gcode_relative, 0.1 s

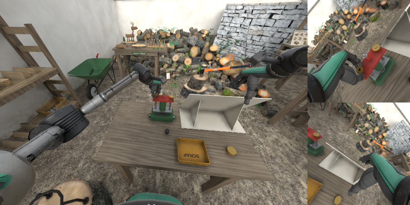R 487 -324 346, 0 0 -100, 100 0 0, 96, tips 15 -12 123, 21 106 124, 4 106 125, -13 107 122, -28 104 102. L 616 43 212, -1 1 -100, -91 42 1, 22, tips 15 -28 124, 24 -65 125, 6 -65 125, -10 -40 64, -21 -39 58. Base. Head 5 40. Camera 101 7 610, 74 7 -67, 9 -100 0

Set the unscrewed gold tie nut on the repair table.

T2 G91 G1 X-0.1 Y-0.3 Z-0.2 A0.3 B0.0 C8.2 S6.7
T2 M100 (index) -0.2 1.1 -0.4
T2 M100 (ring) 0.0 0.0 -1.3
